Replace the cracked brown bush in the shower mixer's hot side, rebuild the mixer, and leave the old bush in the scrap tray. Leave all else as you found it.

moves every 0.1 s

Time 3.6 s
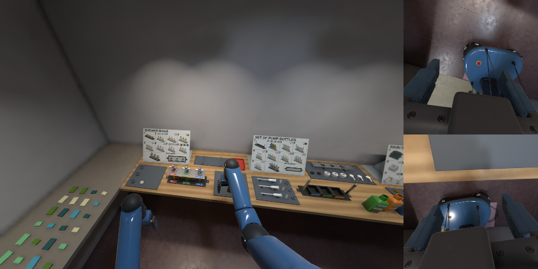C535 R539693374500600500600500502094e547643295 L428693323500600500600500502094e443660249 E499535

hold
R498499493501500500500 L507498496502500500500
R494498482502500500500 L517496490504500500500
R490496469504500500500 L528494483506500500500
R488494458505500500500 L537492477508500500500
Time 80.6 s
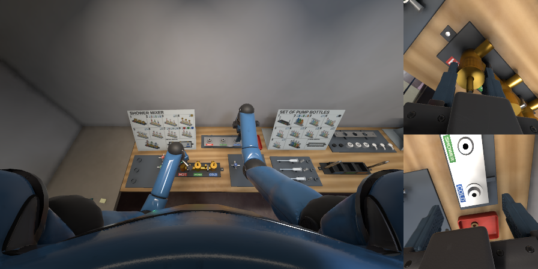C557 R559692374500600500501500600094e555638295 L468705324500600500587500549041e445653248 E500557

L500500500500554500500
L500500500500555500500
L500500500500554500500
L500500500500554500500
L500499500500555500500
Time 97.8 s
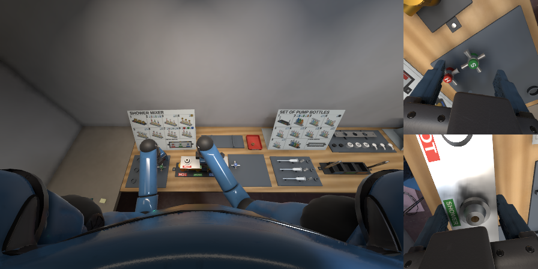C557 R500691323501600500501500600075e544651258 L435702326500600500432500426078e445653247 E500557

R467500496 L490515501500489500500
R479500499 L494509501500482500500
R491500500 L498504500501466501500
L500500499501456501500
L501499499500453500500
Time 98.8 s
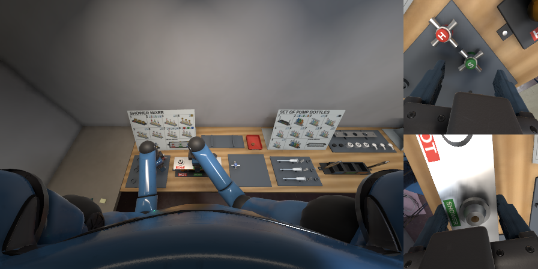C557 R493691323500600500501500600075e541650261 L433706326500600500568500427078e445653247 E500557

L500500499500452500500
L500499499500452500500
L500499500500452500500
L500500500500462500500
L500500500500482500500
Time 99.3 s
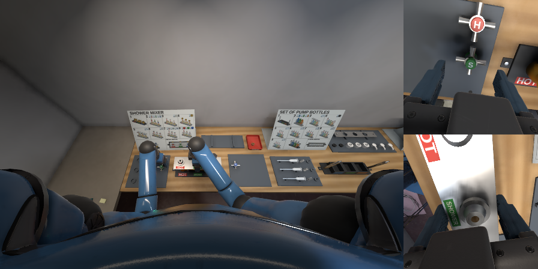C557 R493691323500600500501500600075e540650261 L433706326500600500600500498078e444653247 E500557

hold
hold
R500505499 L500508499
R500510499 L500516499
R500512499 L500520499
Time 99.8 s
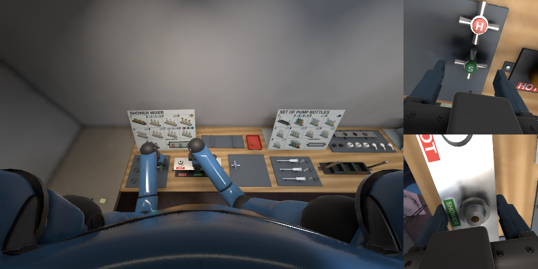C557 R493694323500600500501500600075e541651260 L433710326500600500600500499078e444653247 E500557

R500512500 L500520500
R500512500 L500518500
R500512500 L500515500
R500512500 L500509500
R501511500
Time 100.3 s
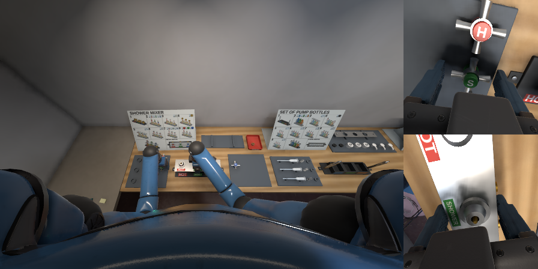C557 R493702323500600500501500600075e541651260 L433718326500600500600500498078e445653247 E500557

hold
R500501499
hold
hold
R500500500500500500518 L500500500500500500462
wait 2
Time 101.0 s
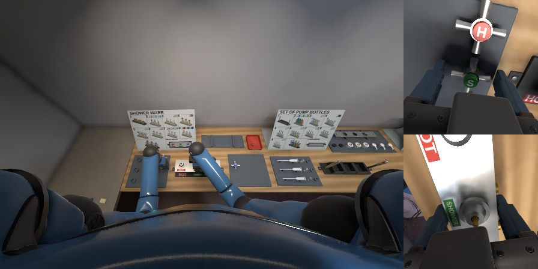C557 R493703323500600500501500600075e542651259 L433718326500600500600500498078e444653247 E500557

hold
hold
hold
R501497500
R505486500
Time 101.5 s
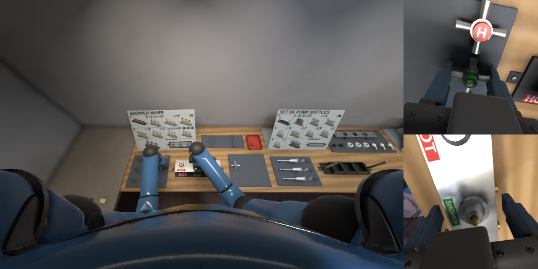C557 R493702323500600500501500600093e542651259 L433718326500600500600500498055e445653247 E500557

R511475500500502500500
R519474500500507500500
R526478500500512500500 L501497499
R531485500500516500500 L501486499
R534492501499519500500 L501473500
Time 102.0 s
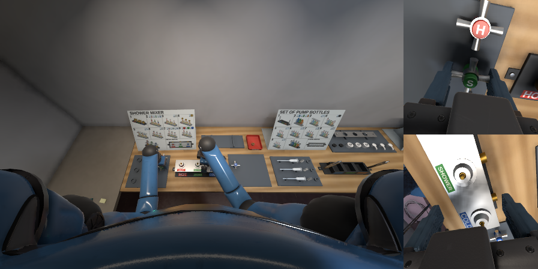C557 R506690323499600500521500598093e545652256 L433714326500600500600500498055e445653247 E500557

R535496501499519500500 L504461500
R535499501500519499500 L510454500
R535501502500519499500 L519454499
R534503503500519499484 L529459499
R533505503500519499500 L539469499500500499500
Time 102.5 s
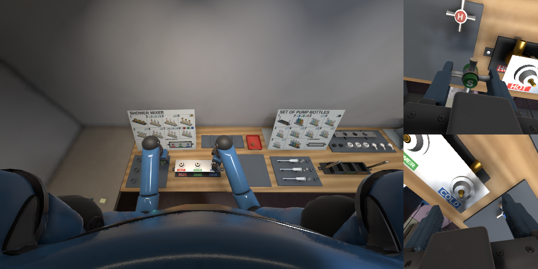C557 R525691324500600500555500583093e550652251 L443691326499600500600501499055e445653248 E500557

R532507503500519500500 L546480499
R532509504500519500500 L550489499
R531511504500519499500 L552496499
R531514504501519499500 L553501499
R530516504500519499500 L553502499
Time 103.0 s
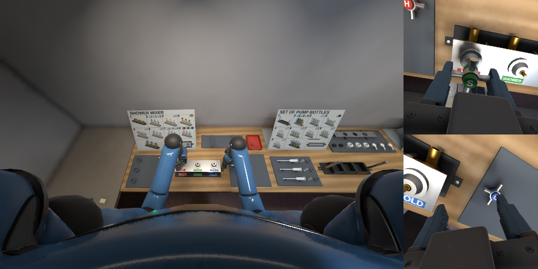C557 R541696326500600500579500561077e552653248 L468687325500600500600500499055e446652251 E500557

R529517505500519500500 L553502499
R528518506501518500500 L551502499
R523516504500515499500 L542502499
R516512503500514499500 L531501499
R508506502500525500500 L517501500
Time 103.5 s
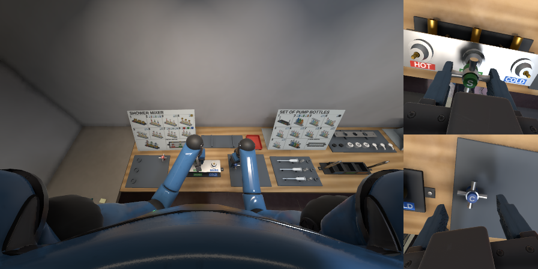C557 R555705328500600500596500528077e552653248 L492688324500600500600500498055e451652258 E500557

R502502500500535500500
R500499500501525499500
R499499499500509499500
hold
hold
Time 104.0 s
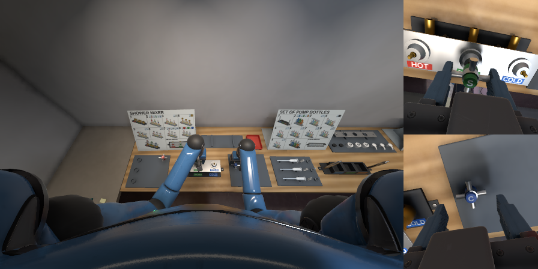C557 R555705328500600500600500498077e553653249 L493688324500600500600500499055e452651259 E500557

hold
hold
hold
L500499500
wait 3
L500505500
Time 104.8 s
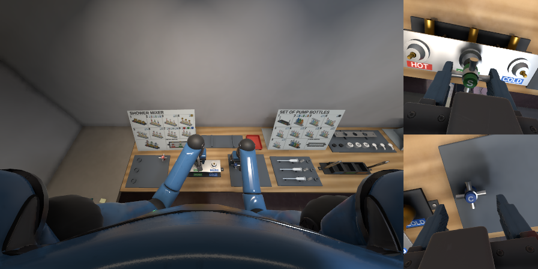C557 R555705328500600500600500498077e553653249 L493688324500600500600500499055e452651259 E500557

L500510500
L500512500
L500511500
L500511500
L500510500
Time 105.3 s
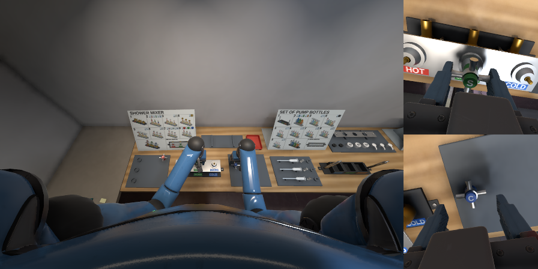C557 R555705329500600500600500498077e553653249 L493693325500600501600500499055e452652258 E500557

L500511500
L500509500
L500507500
L500503500
L500500500
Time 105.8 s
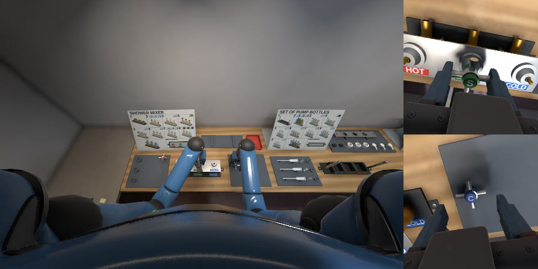C557 R555705328500600500600500498077e553653249 L493693324500600501600500499055e452652258 E500557

L500497500
hold
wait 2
L500497500500500500523
hold
hold
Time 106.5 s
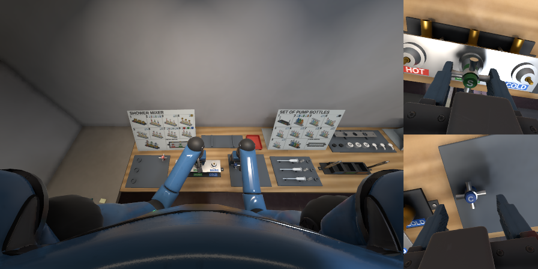C557 R555705328500600500600500498077e553653248 L493693324500600500600500499055e452652257 E500557

hold
hold
L500500500
L500495500
L500486500
